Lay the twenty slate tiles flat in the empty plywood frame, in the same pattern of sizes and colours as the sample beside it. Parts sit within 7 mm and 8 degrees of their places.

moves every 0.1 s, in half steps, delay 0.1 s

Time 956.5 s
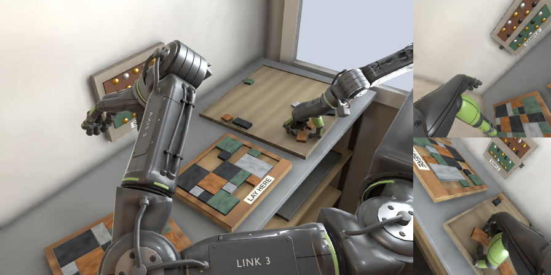C539 R564672460496600501405496530021t516522606i517572608m507544574r490540566l479540559e660607473 L454607381471594485579515440096t515512623i521394624m504394625r487393622l472396602e475596305

R498498499t501505500i501495500
R498496499502500501500
Ri501495500
Rt500502500i500495500
Rt500499499i500499499
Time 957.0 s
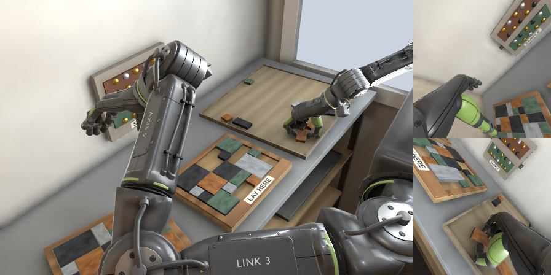C539 R563672460495600502405495530014t517526607i517566608m507544574r490540566l479540559e660607473 L454607381471594485579515440096t515512623i521394624m504394625r487393622l472396602e475596305

Rt500502499i501496498m500500499r500500499l500500499
Rt500505498i501494497m500500497r500500497l500500497
R501496498t500506498
R501486498t501508498i501492498m500500497r500500497
R500476497500496500500m500500497r500500497l501501498
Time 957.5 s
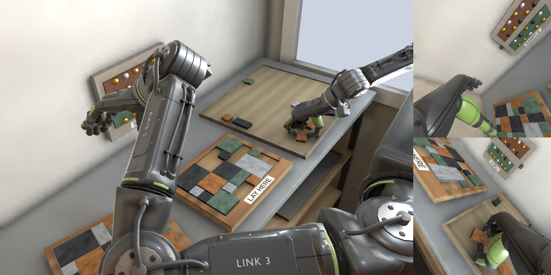C539 R563672460495600502405495530013t517526606i517566607m507544571r490540563l479540557e660607473 L454607381471594485579515440096t515512623i521394624m504394625r487393622l472396602e475596305

R497466495502486501500t501508497m500500497l501501498
R492462488502474501500m500500497r500500497l501501498
R481466479500468503500i501492496m500500497r500500497l500500498
R471474472499464504500
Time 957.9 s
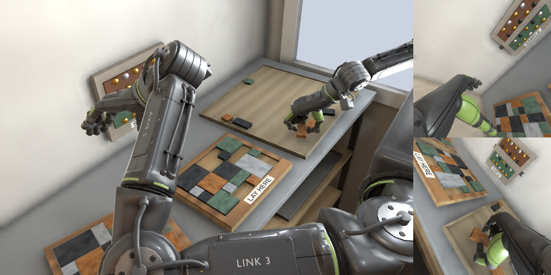C539 R562665458495600502402494517013t518526607i517566608m507544567r491540560l479541554e661606473 L454607381471594485579515440096t515512623i521394624m504394625r487393622l472396602e475596305

R468480466500462503500m500500497r500501497l500500498
R466486462500462503500
R465492464497462503500
R465496464497462503500t500507497m500501498r499501499l500501499
